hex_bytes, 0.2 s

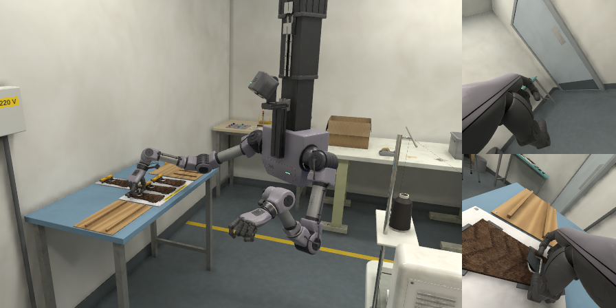R -504 764 1810, 0 100 -4, -50 -3 -87, 23, tips 16 20 109, 23 71 109, 5 44 64, -12 42 57, -28 40 52. L 38 642 1111, -38 88 -27, 72 47 51, 23, tips 15 -20 108, 23 -72 109, 5 -44 74, -11 -40 66, -27 -37 60. Base. Camera 773, 0 28 96, 100 -1 0

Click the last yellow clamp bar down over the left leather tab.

800800800800800800B208007ED7FA80781B8008008008268017E582F8027EA829800800800800800800C23800800800800800800800800800800800800800800800800800800
